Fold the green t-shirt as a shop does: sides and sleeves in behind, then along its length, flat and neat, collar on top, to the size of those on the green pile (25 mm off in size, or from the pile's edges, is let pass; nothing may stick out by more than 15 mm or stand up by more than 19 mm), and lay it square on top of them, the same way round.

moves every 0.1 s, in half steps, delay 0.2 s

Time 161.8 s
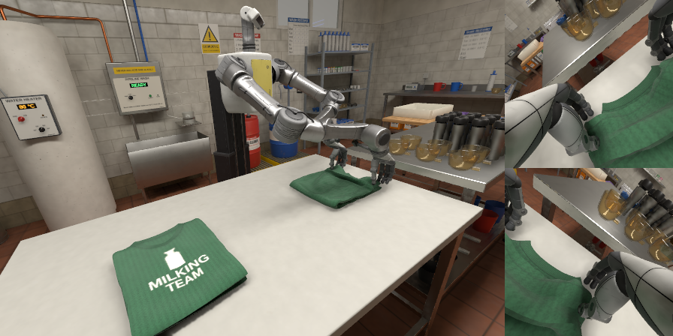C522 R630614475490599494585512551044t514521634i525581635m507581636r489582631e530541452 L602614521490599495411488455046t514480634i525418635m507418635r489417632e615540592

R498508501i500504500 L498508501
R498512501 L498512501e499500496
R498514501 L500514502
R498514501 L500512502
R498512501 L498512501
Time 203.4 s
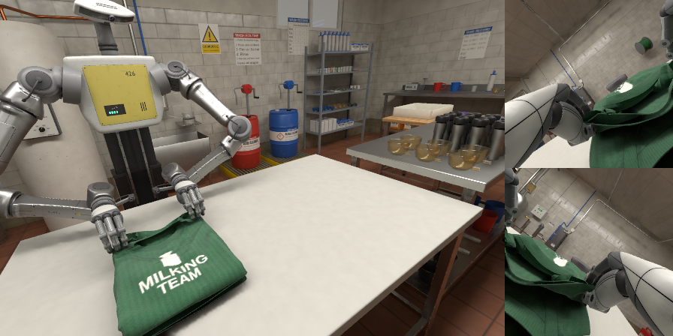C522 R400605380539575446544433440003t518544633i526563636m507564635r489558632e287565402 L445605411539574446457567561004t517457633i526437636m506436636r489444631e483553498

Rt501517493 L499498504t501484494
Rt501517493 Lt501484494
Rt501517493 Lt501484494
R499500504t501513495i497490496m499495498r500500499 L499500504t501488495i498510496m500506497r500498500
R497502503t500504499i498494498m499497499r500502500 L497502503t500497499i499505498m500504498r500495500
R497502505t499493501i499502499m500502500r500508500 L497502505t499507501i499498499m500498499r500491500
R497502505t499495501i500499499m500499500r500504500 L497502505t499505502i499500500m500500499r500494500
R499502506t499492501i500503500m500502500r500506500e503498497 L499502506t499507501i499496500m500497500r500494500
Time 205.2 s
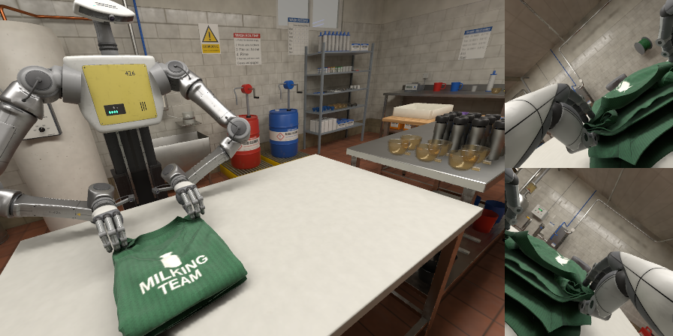C522 R397606383539575446544433440028t515529635i525573635m507573636r488573632e285565403 L442606415539574446457567561028t515471634i525428635m507428635r489427631e482555499

R481498528502500500500e488500506 L481498528501500502500e499506506
R481496528503500503500 L481496528503500503500e499504504
R481496526503500503500 L483496527505500503500e499504506
R481492528505500503500 L481492526505500503500e500504508
R481488528507500506500 L481488528507500504500e500502508
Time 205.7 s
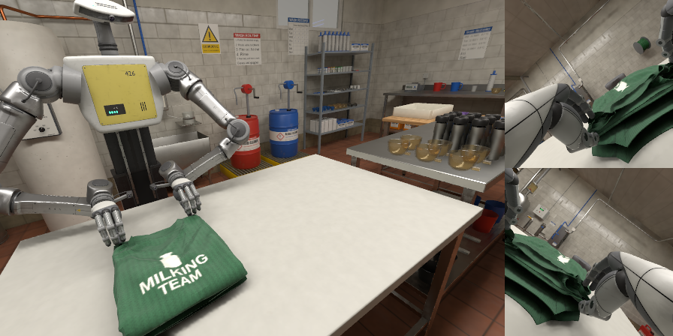C522 R393606390538576447545435438028t515529635i525573635m507573636r489573632e281565405 L437606421537576447456565562028t515471634i525428635m507428635r489427631e481557502

R483480527510500509500 L483480527511500507500e504498507
R484470523514500509500 L486472525514500509500e511492507
R486460515518500512500 L491462521518500512500e516484504
R490452508521500515500 L495452513521498515500e520478501
R494446501523502516500 L503446507523498518500e525470498
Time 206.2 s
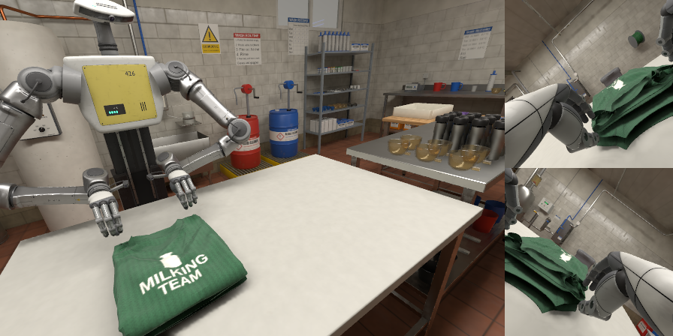C522 R388599396530586458550448431028t515528635i525573635m507573636r489573632e278563405 L433599429530585458450552570028t515471634i525428635m507428635r489427631e483555504

R497442493525502518500 L508442500525500518500e529462492
R501440486526500520500 L514440495526500519500e531456491
R505440481526500520500 L519440490526500519500e532450487
R508440475526500519500 L524442487526500519500
R511444472526500519500 L525444481526500519500
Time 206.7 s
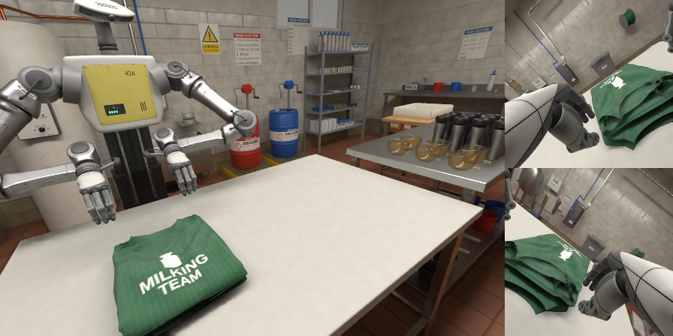C522 R387586394516596477556472422028t515528635i525573635m507573636r489573632e282556395 L435586428516596477444528578028t515471634i525428635m507428635r489427631e490545502

R513448470526500520500 L526446477526500519500
R514452468526500520500 L526452477526500519500
R516458469526500519500e541446448 L526460477526500519500e524440483
R515466473525500518500 L523466479525500518500
R512474476521500515500 L521472482521500515500
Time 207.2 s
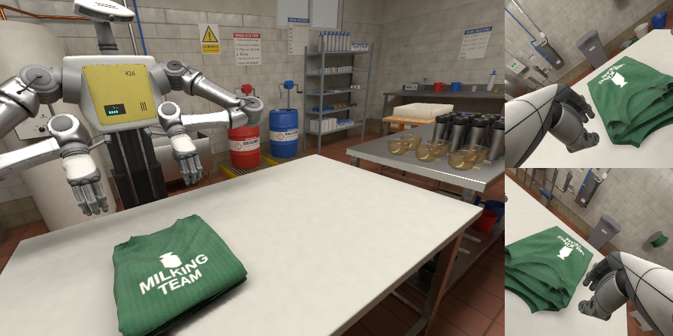C522 R390574386499600501558502419028t515528635i525573635m507573636r489573632e293544381 L442574423499600502442498581028t515471634i525428635m507428635r489427631e497531498

R510480484518500512500 L513480487516500512500
R506488491511500507500 L508488492509500506500
L502494499503500503500
hold
hold
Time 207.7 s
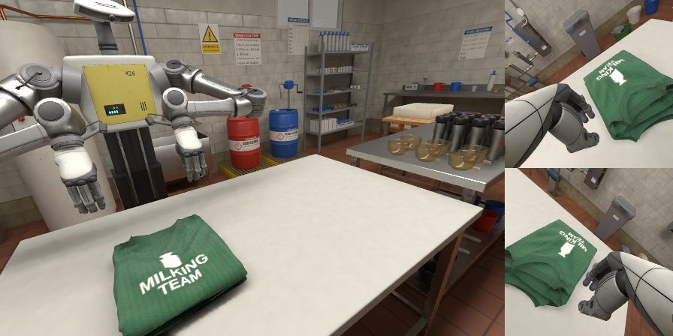C522 R392570382490598514558518420028t515528635i525573635m507573636r489573632e298538376 L445570420490598514443482580028t515471634i525428635m507428635r489427631e499524496

R499498504
hold
hold
L500500502
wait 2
R501504502 L498504500i500499500m500499500
R506510501498498500500t500499500i500501500m500501500r500501500 L497512495499502498500t500502500i500498500m500498500r500498500
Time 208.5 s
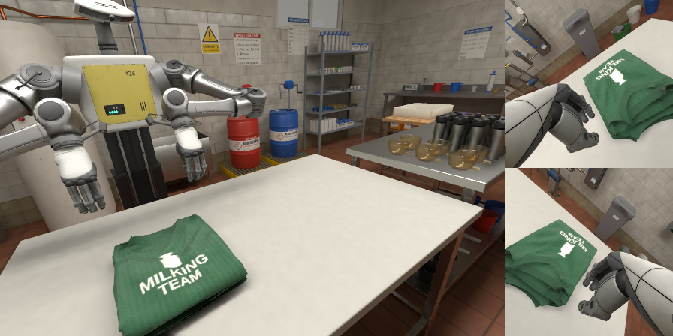C522 R392570382490598514558517420028t515528635i525573635m507573636r489573632e298538376 L445570420490598514443483580028t515471634i525428635m507428635r489427631e499524496

R512522503495496497500t499496500i500504500m500504500r500504500 L494522490495504497500
R516532502491494494500t500499500i500501500m500501500r500501500 L489532485491506496500
R520546503490492491500t500497500i500503500m500503500r500503500 L486544480487508493500
R522554501488490489500t499497500i500503501m500503500r500504500 L485554476486510491500
R522562503486488489500i500503500 L485562478484512490500e483538502
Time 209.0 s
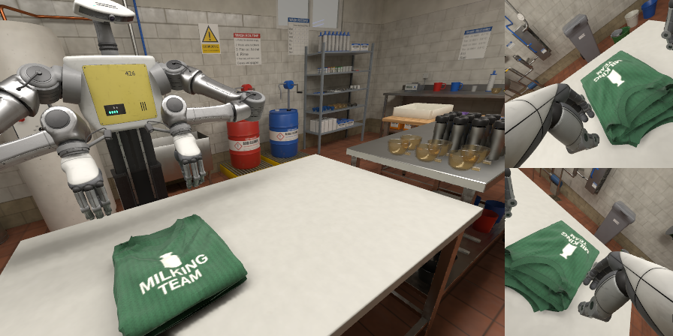C522 R396579382494600508562510422034t514526635i525576635m507576636r488576632e298543379 L443579415495600508446491584032t515473634i525426635m507426635r489425631e497530495

R518564502485488486500 L488564481483512492500e484536507
R512564501485488486500 L493564488483512492500e486538515
R508562502486490489500 L494562492483510492500e485540519
R504558501490494491500 L497558497487506493500e485536519
R502552500494498492500 L500552500493502496500e486530515
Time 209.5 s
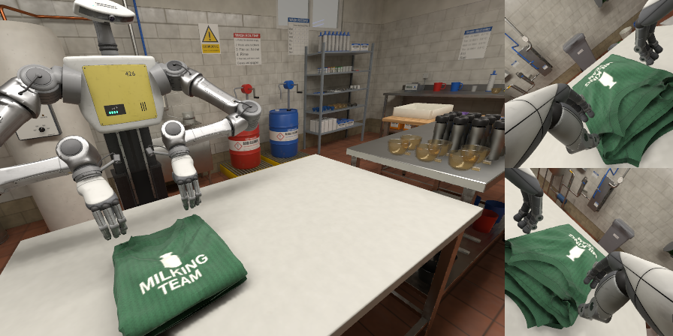C522 R400594381503600496570495428039t514523635i525578635m507579636r488580632e294552386 L441594411502600496454505589032t515473634i525426635m507426635r489425631e492540497

R500542500 L502542500494500499500e489524512
R500534502499500498500 L502532500496500499500
R500522502499500498500 L500520502496500499500
R500512502 L499512504
hold
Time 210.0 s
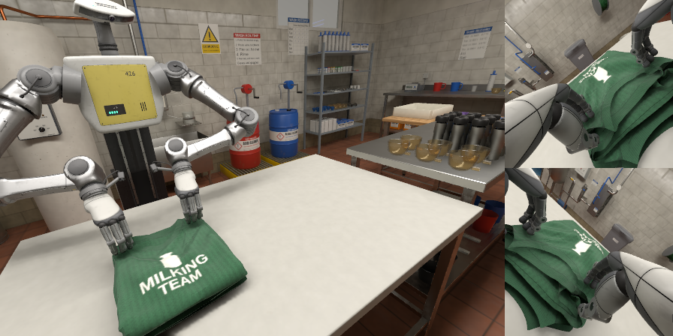C522 R401604381507600493570490429039t514523635i525578635m507579636r488580632e291557391 L441604410505600491455510589032t515473634i525426635m507426635r489425631e490546500

L500500502
hold
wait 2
R500498500498500500500t500502499i500499500m500498499r500497500 L500498500498500500500t500498500i500502500m500502500r500501500
R502498500497500497500t501506499r500495500 Lt500495499m500501500r500505500
R502500500t501513497i499495499m500497499r500494500 L502500500497500497500t501490498i500505499m500503499r500506500
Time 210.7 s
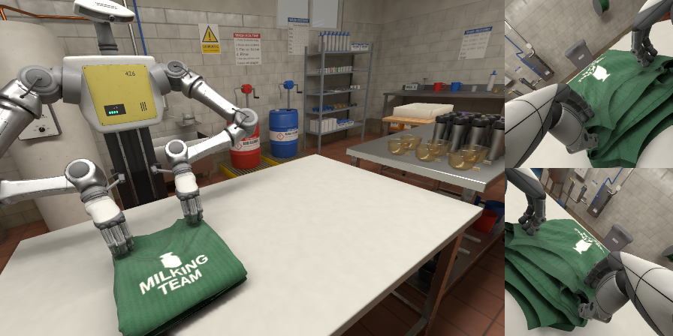C522 R401605381507599492570489429037t514525634i525578635m507578635r488578632e291557392 L441605410505599490455511589030t515472634i525427635m507427635r489425631e489546501

R502500499497500497500t501517496i499492498m500496499 L502498500t500498500i500502500m500503500r500501500
R502498499497500497500t501514496i499492498m500496499 L500498498496500499500m500501500r500502500
R502498499t500509498m500496499r500498500 L500498498496500499500t500498500i500502500m500501500r500504500
R502498499497500497500t499505499i500497500m500497500r500498500 L500500500497500497500t500501500i500501500m500501500r500501500
R502498499t499503500i500497500r500497500 L500498500497500497500t500498500i500504500m500505500r500502500
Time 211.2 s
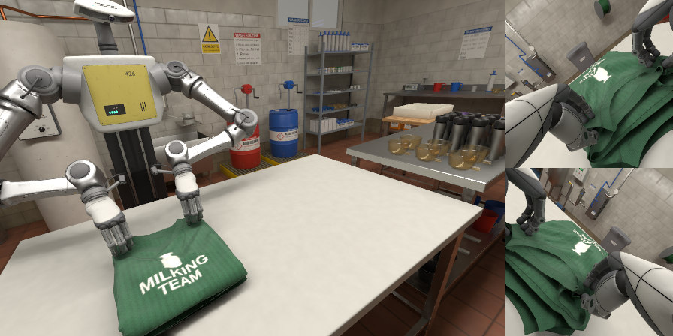C522 R402605380510599490570486430012t518542630i524569633m507573634r488573632e291558393 L442605409506599488455514588023t516468634i525430635m507429635r489431631e489547501

R502498500497500497500t499503500i500497500m500497500r500497500 L500498500496500499500t500498500i500504500r500503500
R502496499t499503500i500497500m500497500r500497500 L502498500496500499500i500504500m500505500r500505500
R502498499499500498500t499503499i500497500m500497500r500497500 L502498500t500497500i500504500m500504500r500504500
R502498499497500497500t499503499i500497500m500497500r500497500 L500498498496500499500i500504500m500505500r500504500
R502498500497500497500t499503500i500497500m500497500r500497500e500498498 L500498498496500499500t500497500i500504500m500504500r500503500
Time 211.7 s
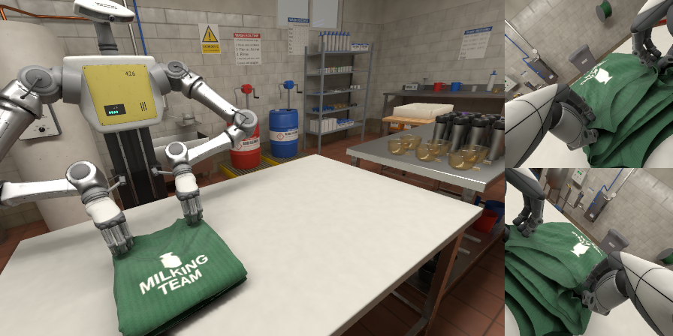C522 R403605379512599488569483430003t518547630i524564633m507568634r489568632e291559393 L442605408508599485455517588013t516465634i525435635m507435635r489436631e489548501

R502498500497500497500t499503500 L500498500497500497500t500497500i500505500m500504500r500504500
Rt499504499i500497499m500498500r500498500 L500498502497500497500t500497500i500505500m500505500r500505500
R500500502499500498500t499505499i499495499m500497500r500497500 L499500504t500497501i500505500m500505500r500505500
Rt499505499 L499500504498500500500t500497501i500505500m500505500r500505500
Rt499505498r500498500 Lt501496500i500505500m500505500r500505500
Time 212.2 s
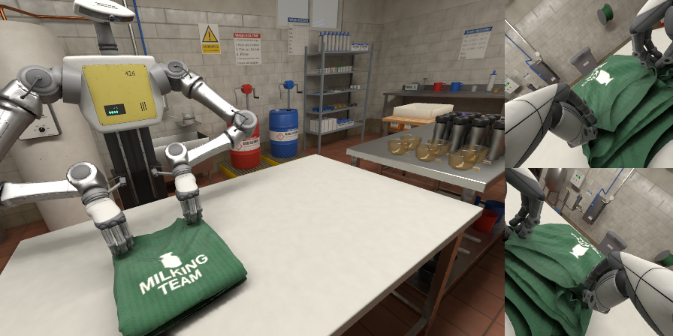C522 R403605379514598486569480430000t519548630i524563634m506564634r489564632e290559394 L442605408509598482456520587002t517461634i525442636m507443635r489442631e488548502

Rt500506498i500493498m500498500r500498500 Lt501494500i500506499m500505500r500505500
Rt500506498r500498500 Lt501493500
Rt500507498m500498500 Lt501492499
Rt500507497i499493498m500498499r500498500 Lt502489497i498506498m499505498
Rt500507497 Lt502482494i497509497m499507497
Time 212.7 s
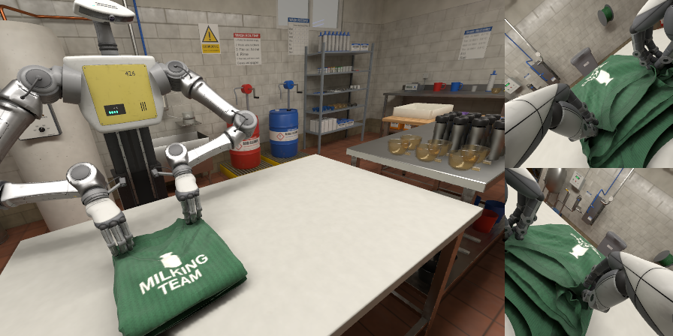C522 R403605379514598486569480431000t519549631i525563635m507562634r489560632e290559394 L442605408509598482456521587000t517459636i526446636m507446637r489449631e488549502

Rt500507497m500498499 Lt503476491i496512495m499508496
Rt500508497 Lt503477491
Rt500508497 Lt503477492
Rt500508497 Lt503477492m500508496
R497498503499500498500t500508497i499492497m500498499 L499498504498500500500t503477492
R495496505497500497500t500508497 L499498506496500499500t503477492
R494496507495500495500t500508497r500499500 L498496510495500497500t503477492
R492496508493500494500t500508497 L495496513491500496500t503478492
R489496510492500492500t500508497 L494496515489500493500t503478492
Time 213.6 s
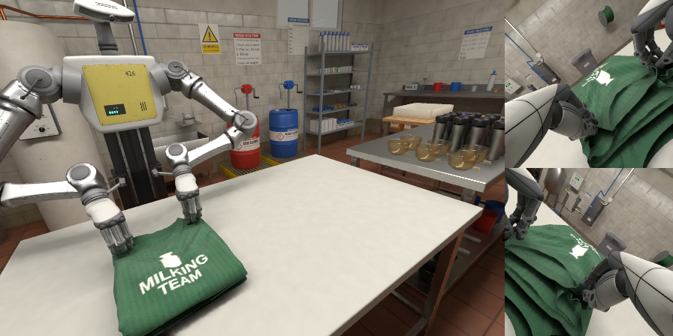C522 R403604379516597484569477431000t519549631i525562635m507561634r489559632e289560395 L442605409510597479456523587000t517458636i525446636m507446637r489449631e488549503

R489496510490500489500t500508497 L494498517487500493500t503478492e497508512
R489496510490500489500t500508497 L494496515487500495500t503478492e499506512
R489496510490500491500t500508497 L494496515489500495500t503478492
R489496510490500491500t500508497 L494498515489500495500t503478492
R492496508492500492500t500508497 L494498515489500493500t503478492
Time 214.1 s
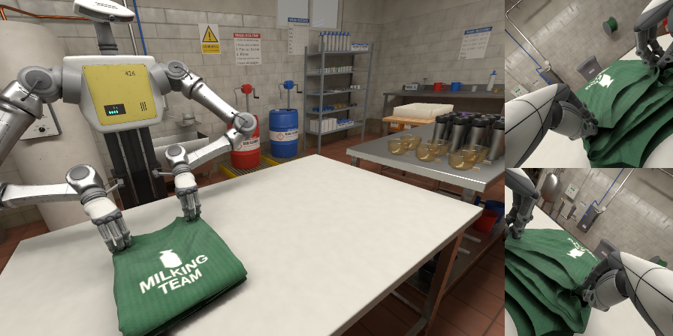C522 R401604381523594477566467433000t519549632i525562635m507561634r489559632e284562401 L441604411515594470457534584000t517458636i525446636m507446637r489449631e487552507

R492498506495500495500t500508497 L495498511493500496500t503478492
R495496505497500495500t500508497 L496498507496500499500t503478492
Rt500508497 L499498504498500500500t503478492
R500500502498500500500t500508497 Lt503478492
Rt500508496m500497499 Lt503478492
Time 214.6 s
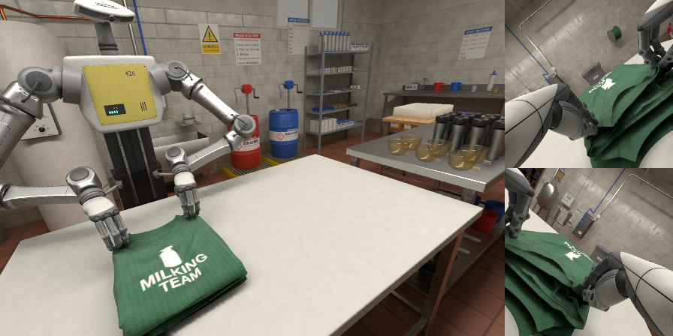C522 R399603382529592472564460435000t519549632i525562635m507562634r489558632e280564404 L440604413518592464458540582000t517458636i525446636m507446637r489449631e486554510

Rt500508496 Lt503478492
Rt500508496 Lt503478492
Rt500508497 Lt503478492
Rt500508497 Lt503478492
Rt500508497 Lt503478492
Rt500508497 Lt503478492
Rt500508497 Lt503478492
Rt500508497 Lt503478492
Rt500508497 Lt503478492
Rt500508497 Lt503478492
R497498503499500498500t500508497 L497498503499500498500t503478492
R494498507497500495500t500508497 L496498507495500497500t503478492
R491500510493500494500t500508497 L495500511491500496500t503478492
